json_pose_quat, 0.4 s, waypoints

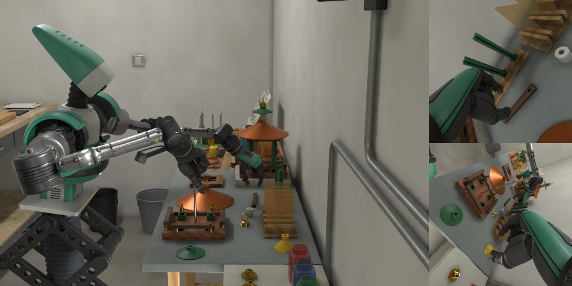R 471 -296 241, 46 5 -89, -13 99 -1, 19, tips 15 23 125, 15 71 125, 6 44 74, -10 40 66, -21 39 59. L 634 233 83, 8 26 -96, -96 29 -1, 17, tips 15 -24 125, 15 -69 126, 6 -43 74, -10 -40 66, -21 -39 59. Base. Camera 573 -1692 700, -4 97 -23, 100 4 -1
{"right": {"position": [0.471, -0.296, 0.241], "rotation": [0.237, -0.067, 0.969, 0.011], "gripper": 0.019, "thumb": [0.015, 0.023, 0.125], "index": [0.015, 0.071, 0.125], "middle": [0.006, 0.044, 0.074], "ring": [-0.010, 0.040, 0.066], "little": [-0.021, 0.039, 0.059]}, "left": {"position": [0.634, 0.233, 0.083], "rotation": [0.112, -0.591, 0.795, 0.079], "gripper": 0.017, "thumb": [0.015, -0.024, 0.125], "index": [0.015, -0.069, 0.126], "middle": [0.006, -0.043, 0.074], "ring": [-0.010, -0.040, 0.066], "little": [-0.021, -0.039, 0.059]}, "base": [0.000, 0.000, 0.000]}

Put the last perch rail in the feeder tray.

{"right": {"position": [0.471, -0.296, 0.242], "rotation": [0.237, -0.063, 0.969, 0.013], "gripper": 0.020, "index": [0.015, 0.070, 0.125]}, "left": {"position": [0.642, 0.250, 0.059], "rotation": [0.097, -0.666, 0.734, 0.087], "ring": [-0.010, -0.039, 0.065]}}
